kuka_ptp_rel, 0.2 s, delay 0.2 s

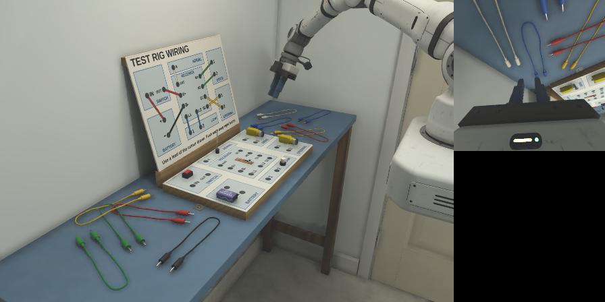R joints 38 67 56 29 62 71, 673 -361 930, 23 36 -90, -83 55 0, 22. Torso joints 613. Base. Camera 91 908 1346, 48 -77 -43, -85 -53 0

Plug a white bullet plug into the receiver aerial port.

PTP_REL {A1 0.39, A2 2.52, A3 -4.42, A4 -0.49, A5 1.80, A6 0.68}
